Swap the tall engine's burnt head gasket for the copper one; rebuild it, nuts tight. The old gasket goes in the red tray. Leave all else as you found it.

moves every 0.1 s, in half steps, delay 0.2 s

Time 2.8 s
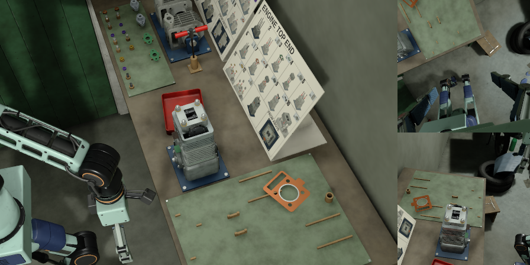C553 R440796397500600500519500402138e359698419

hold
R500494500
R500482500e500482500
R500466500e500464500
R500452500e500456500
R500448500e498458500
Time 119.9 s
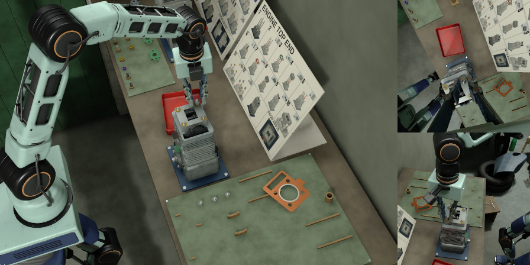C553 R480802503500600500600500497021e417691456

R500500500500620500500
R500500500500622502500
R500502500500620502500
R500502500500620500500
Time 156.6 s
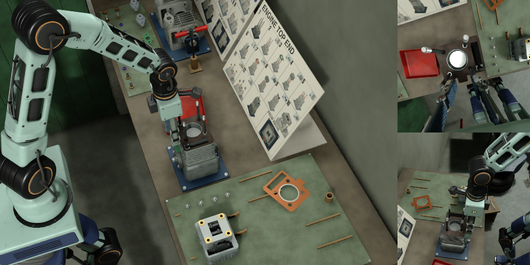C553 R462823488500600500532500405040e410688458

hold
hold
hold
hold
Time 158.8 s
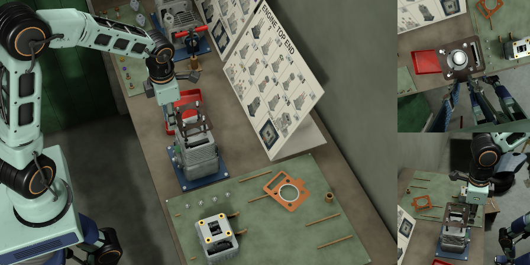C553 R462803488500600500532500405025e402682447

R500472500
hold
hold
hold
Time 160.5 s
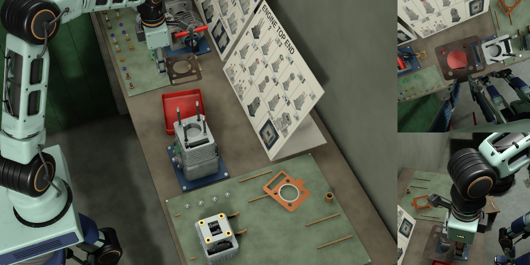C553 R455797531500600499523500403025e403693470

R496576528502506500500
R497590512
R499600504500504500500
R502602502
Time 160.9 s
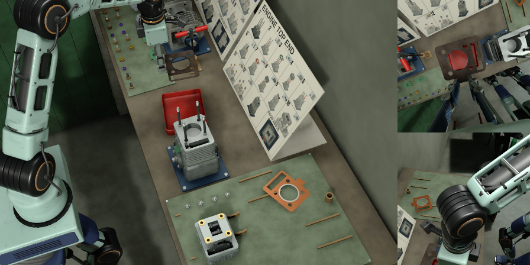C553 R453810540500600500519500402025e406700479

R500604500502504498500
R500594500502504498500
R500574498
R500550500500502500500
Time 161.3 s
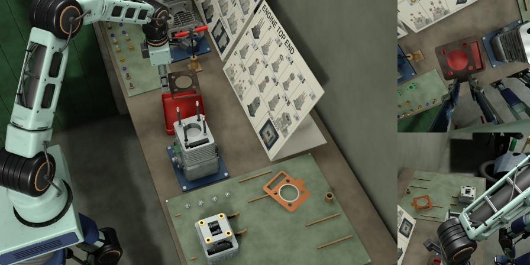C553 R453833541500600500516500401025e410709487

R500524500
R500506500
hold
hold
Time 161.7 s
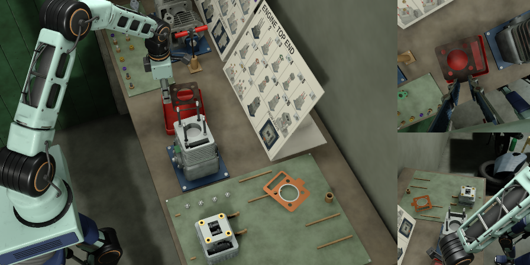C553 R453842541500600500515500401025e412713490

R498518498
R499538496
R499556496
R498560498
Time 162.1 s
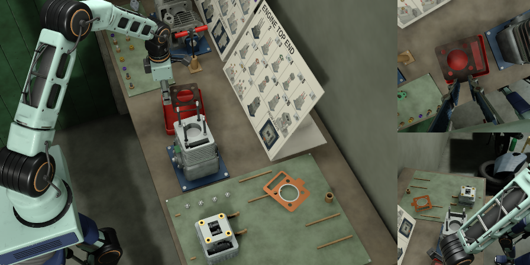C553 R453846540500600500515500401025e413714491

R498556500
R500548500
R500534500
R500520500500500500511
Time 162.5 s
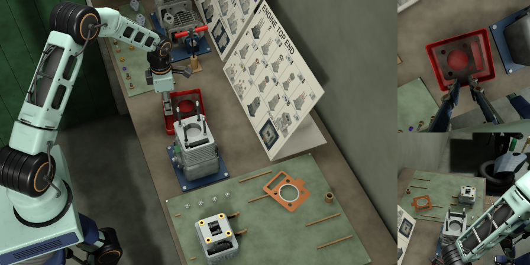C553 R453858540500600500515500401025e415722495

hold
R500502500
hold
hold
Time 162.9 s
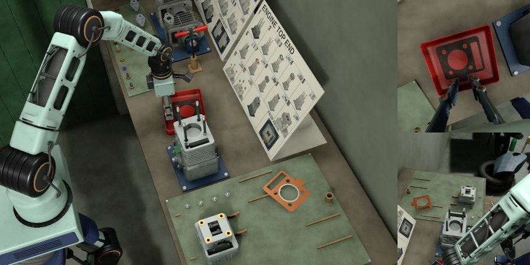C553 R453861540500600500515500401036e416723496

hold
R500480500
R500456500
R500424498500504500500
R500404498500508500540
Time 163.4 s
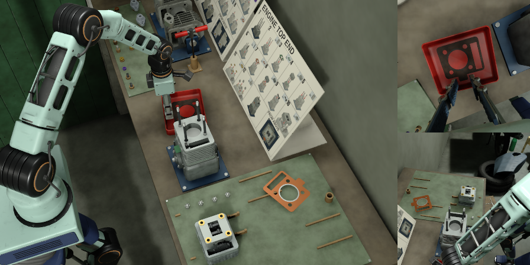C553 R453856540500600500515500401036e415720494

R506396493500512500540
R513396488500516500540
R519394486500518500540
R522396482498518500540
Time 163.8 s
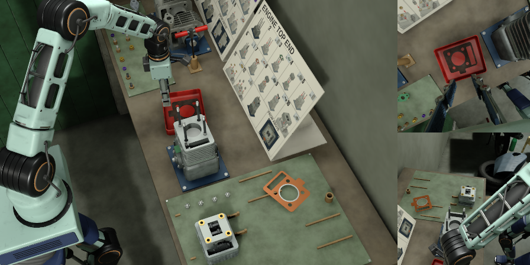C553 R454834539500600501506501400059e410708486

R523396480498518500534
R525396479500518502500e483466464
R530404474500518502500e489472467
R535420471498518500500
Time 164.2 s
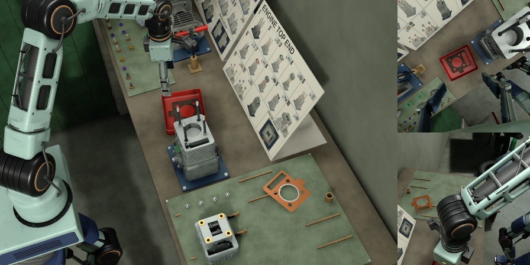C553 R459811534500600501492501400106e406698477

R549438461498518500500
R557456453500518500500
R572476442500518500500
R579488435500518502500
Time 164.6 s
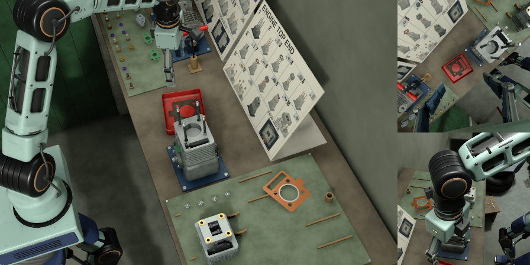C553 R469797526500600500479500402106e407694471

R582498432500518502500
R584500430500518500500
R584502432498518498500
R584502432498518498500
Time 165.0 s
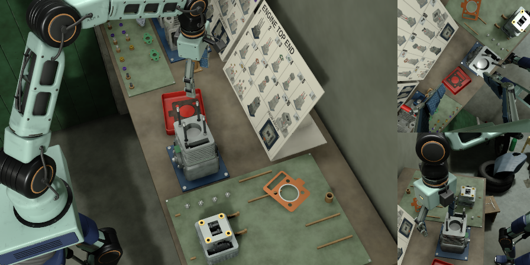C553 R486796511499600501466500406106e415695468

R584500432500516500500
R582502432500516500500
R582512434500518500500
R575524438500516500500
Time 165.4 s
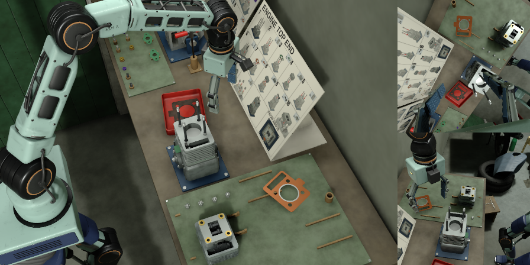C553 R504796496500600500454500411106e426700466

R569540443500516498500
R564554450500514498500
R557568455498512498500
R552580456498512498500
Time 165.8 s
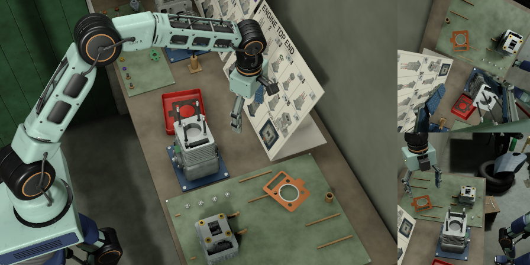C553 R519804483499600500443500417106e438708464

R552586458500512498500
R552584460500512498500
R552586460500512498500
R550588459500510498500
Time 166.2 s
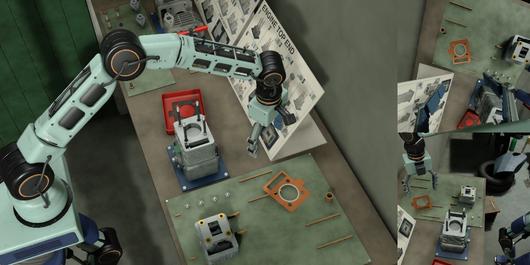C553 R532824472500600500435500424106e449719463

R544588464500508498500
R535588471500508500500e538572494
R519572486
R509552496500502498500
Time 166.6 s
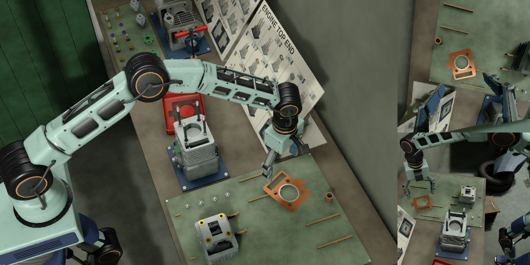C553 R540841466499600500431499428106e460735460

R502524500
hold
R500500500
hold
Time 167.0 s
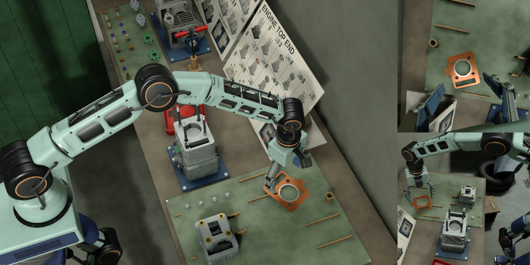C553 R541848465500600500430500428106e462740460

R500502500500500500495
R500512498501500504500
R501524496502500509500
R501534494502500511500
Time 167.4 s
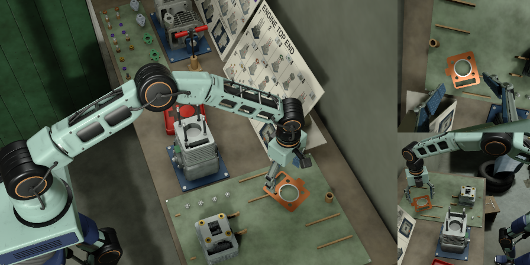C553 R541849465499600501430499428101e462741459

R500536498502502509500
R500532498501502504500
R500526500
hold
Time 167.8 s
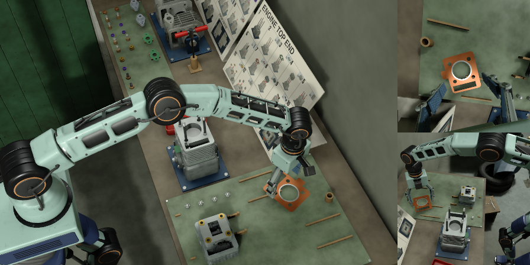C553 R541857464492600502430496429101e466750456

R500504500
hold
hold
R498506502
R498512502
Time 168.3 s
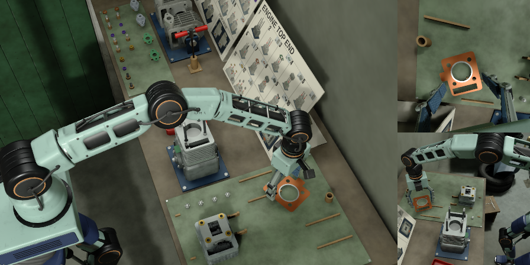C553 R541858464493600502430496429101e466751456

R498514500
R500512500
hold
R500502500
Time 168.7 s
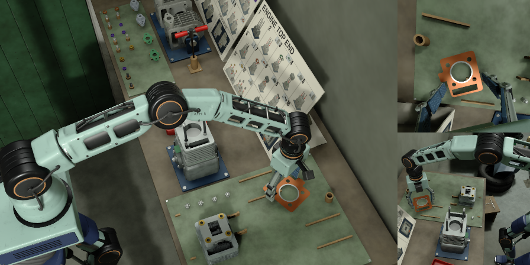C553 R540861464493600502430496429101e466753456

R500500500500500500460
R500500500500500500460
R500500500500500500460
R500500500500500500460
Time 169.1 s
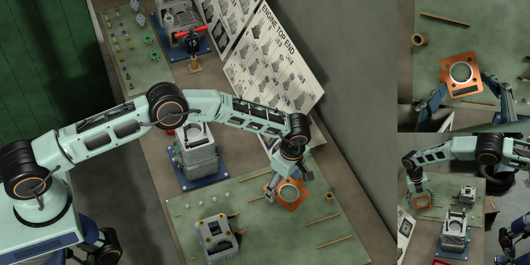C553 R540861464493600502430496429095e467753456

R500500500500500500490
R500500500500500500490
R500500500500500500490
hold
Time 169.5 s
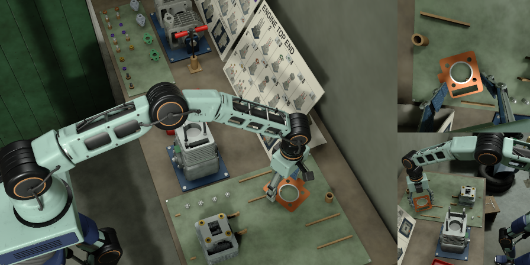C553 R540861464492600502430496429091e467753456

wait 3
R500488500
R500474500
R500452500500496498500
R498434500499490494500
R496412501498482491500
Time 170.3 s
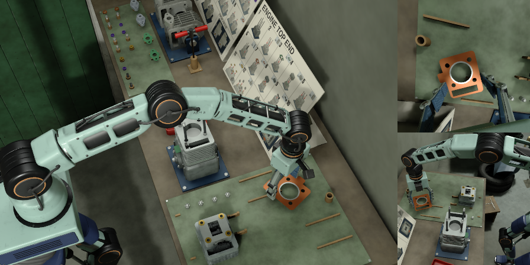C553 R540856464493600502431497428091e466748457

R491398504498472491500
R480392506499454494500
R471392510499436496500
R463396512498422500500
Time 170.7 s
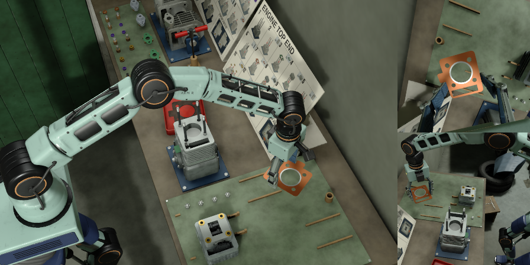C553 R538835465500600501449500414091e458729458

R455398517500412502500
R452400516500410502500
R448404515500408502500
R441418520500408502500
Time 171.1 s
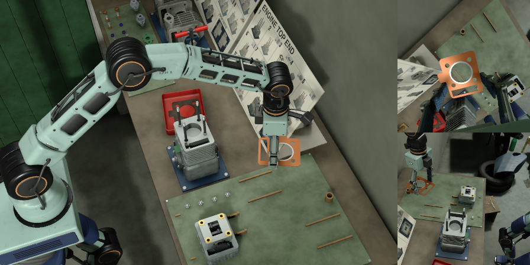C553 R529813468501600500509500400091e447712454

R432436522500410502500
R418456528498408500500e437444487
R409474532498408500500
R398488538500408502500
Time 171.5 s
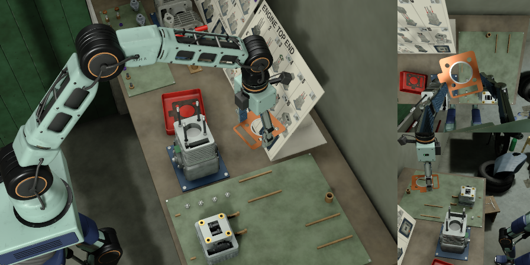C553 R515798473501600500570500429091e435698450

R398496536500412502500
R394500537500410502500
R396500537500412502500
R416504531500428502500
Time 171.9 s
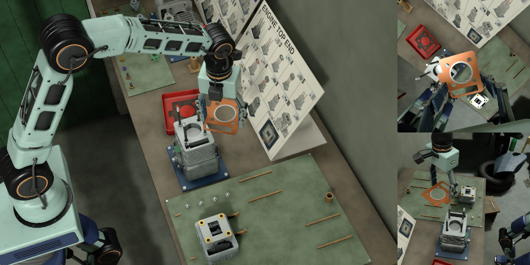C553 R493797482501600500599499490091e421688445

R440512522500448502500
R467522511500470502500
R485528505502488502500
R498518502
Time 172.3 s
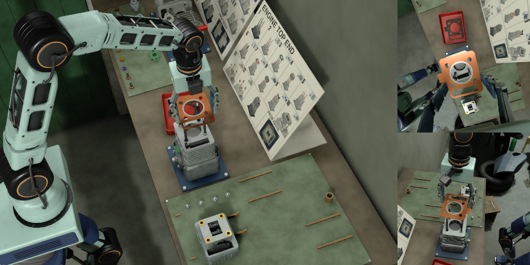C553 R479799487500600500595500531091e415685444

R500508500500500500500
hold
hold
R500504500
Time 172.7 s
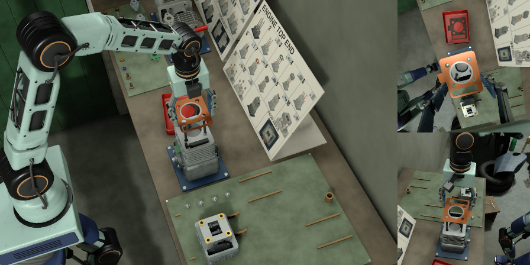C553 R478802487500600500595500532091e416686444

R500512500
R500518502
R502520502
R500530500
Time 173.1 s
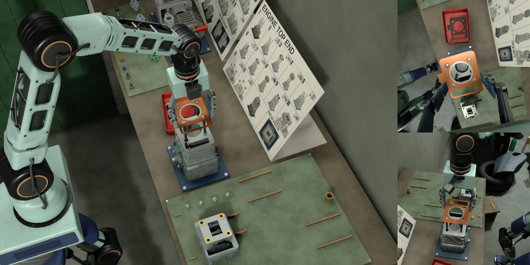C553 R478804487500600500595500532091e417686445

R500540500
R500546500
R500546500
R500540500
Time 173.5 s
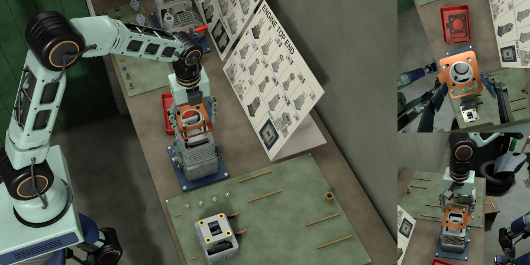C553 R478812487500600500595500532091e421689447

R500534500
R500520500
hold
hold
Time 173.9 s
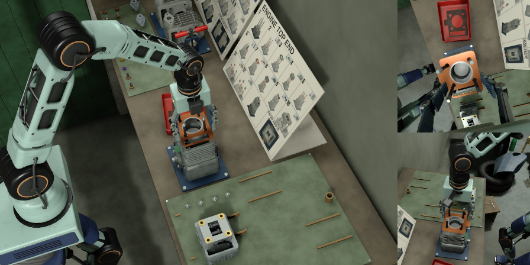C553 R478820487500600500595500532091e424691449

hold
R500502500502498500500
R500506500
R500508500
R500508500
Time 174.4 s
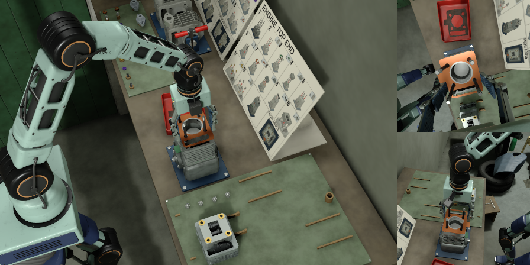C553 R478820487500600501595500532091e424691449

R500504500
hold
hold
R500502500
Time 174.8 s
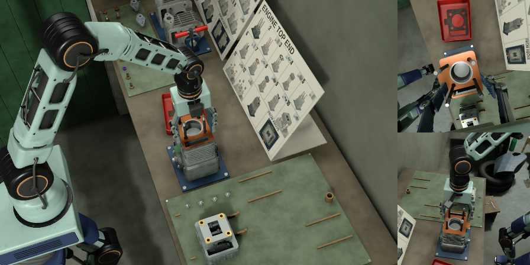C553 R478821487500600501595500533091e425692449

R500504502
R500504502
R502502500
R500500500
hold
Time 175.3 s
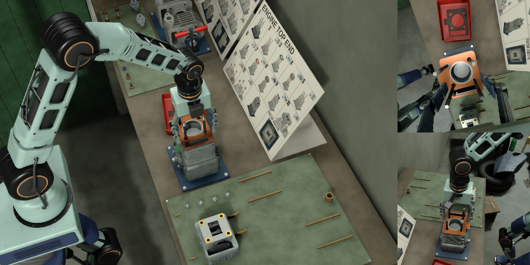C553 R478822487500600501595500533091e425692450

R498500500
R498502500
R500502498
hold
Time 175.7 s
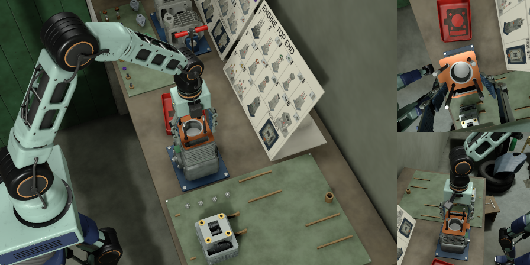C553 R478822487500600501595500533091e425692450

R502500498
R502500500
R502504502
R500506502
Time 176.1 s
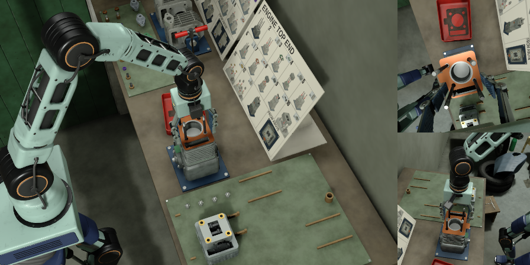C553 R478823487500600501595500533091e426692450

R500506500
R500506500
hold
R500504500
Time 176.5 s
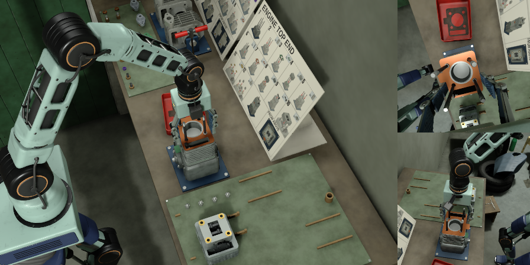C553 R478824487500600501595500533091e426693450

hold
hold
R500504500500500500510
hold
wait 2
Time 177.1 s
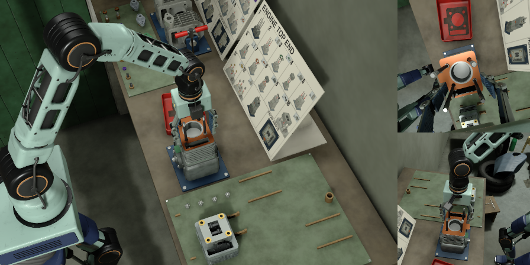C553 R478824487499600500595501533096e427693450

hold
hold
R500478500
R500454500
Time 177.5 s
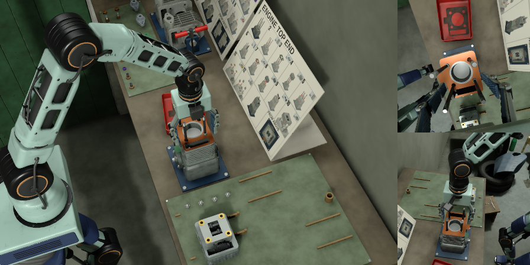C553 R478824487499600501595500533101e427693450

R500424500
R498406498500502500500
R499408494498510500500
R503422486498520500533
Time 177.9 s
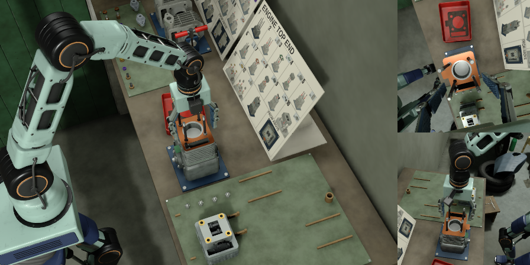C553 R478812487500600501595500532101e419688446

R508454461500536500500
R515484432500548500500
R520498406500556502500
R522502396500560502500
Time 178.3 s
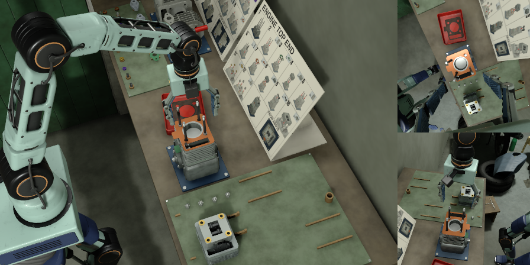C553 R479798481501600500599499513118e413684440

R523506394500562500500
R522514398500562500500
R520528408500558500500
R520544416498554500500
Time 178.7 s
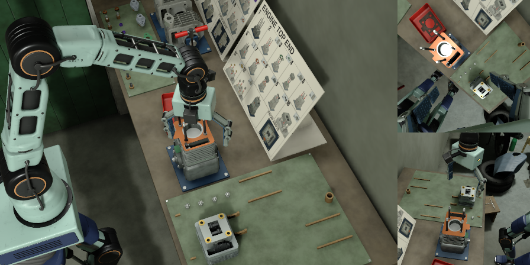C553 R484799459500600501594500467134e412683435

R516564426498550502500e537516508
R515580432500548500500e551522511
R516588436500546500500
R513588437498546500500
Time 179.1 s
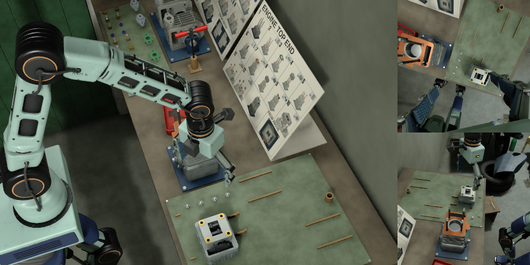C553 R487811441499600500574501432134e420686435

R513590439498546500500
R513586441500542498500
R512566453500534498500
R507546469498524498500
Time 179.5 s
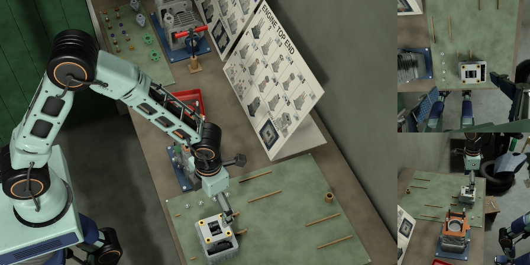C553 R490830427499600500546501411134e435694435

R503522486498512500500
hold
R500500498
R500500500
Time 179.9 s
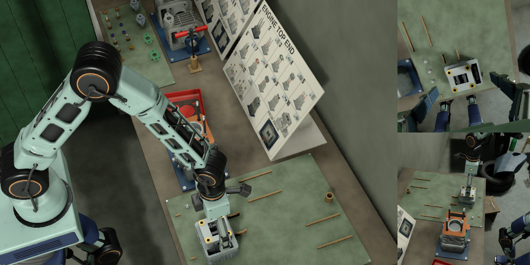C553 R491839421499600500532500405134e440698434

R500502500
R500512500
R500530500
R502550502
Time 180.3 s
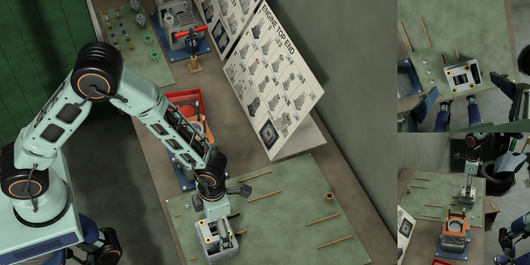C553 R491840421500600500532500405134e440698434

R502564502
R502566500
R500558500
R500544500
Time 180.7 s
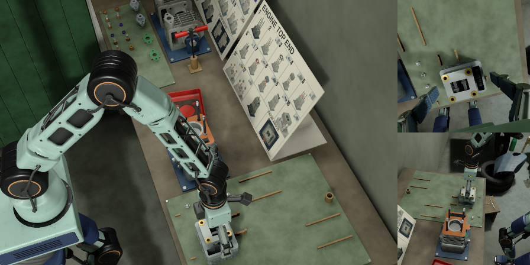C553 R491852421499600500532500405134e449706433

R500528500
R500514500
hold
hold
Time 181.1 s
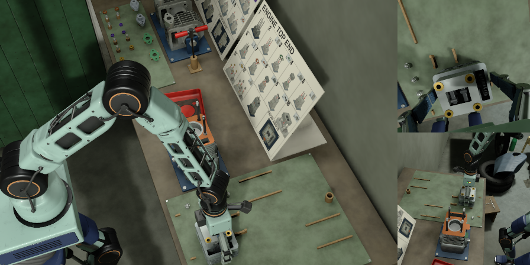C553 R491859421499600500532500405134e453710432

R500500500500498500460
R500500500500498500460
R500500500500500500460
R500500500500502500460
